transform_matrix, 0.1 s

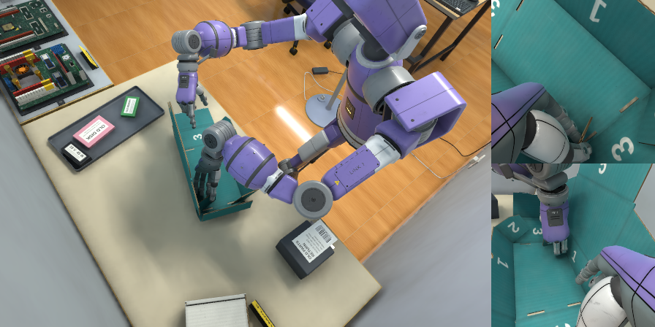R 494 -173 111, -25 25 -94, 62 78 4, 61, tips 16 -4 124, 15 100 125, 6 43 74, -10 40 66. L 549 99 56, 31 72 -62, -5 66 75, 27, tips 25 -40 124, 19 -61 126, 8 -104 127, -12 -107 122. Base. Camera 667 467 960, -26 -42 -87, -93 35 10
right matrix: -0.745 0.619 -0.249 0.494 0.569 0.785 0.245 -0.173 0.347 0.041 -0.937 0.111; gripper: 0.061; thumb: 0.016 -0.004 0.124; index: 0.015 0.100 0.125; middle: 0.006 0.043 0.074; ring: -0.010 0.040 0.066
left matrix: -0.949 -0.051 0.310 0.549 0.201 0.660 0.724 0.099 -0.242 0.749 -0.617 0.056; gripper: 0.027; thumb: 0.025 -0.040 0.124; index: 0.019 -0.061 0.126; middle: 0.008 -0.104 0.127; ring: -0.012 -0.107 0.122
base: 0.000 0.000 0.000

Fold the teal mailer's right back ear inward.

right matrix: -0.667 0.692 -0.276 0.499 0.612 0.720 0.327 -0.180 0.425 0.049 -0.904 0.103; gripper: 0.044; thumb: 0.015 0.008 0.118; index: 0.015 0.086 0.120
left matrix: -0.957 -0.041 0.286 0.549 0.203 0.609 0.766 0.111 -0.206 0.792 -0.575 0.044; gripper: 0.012; thumb: 0.019 -0.079 0.102; index: 0.019 -0.027 0.109; middle: 0.012 -0.116 0.125
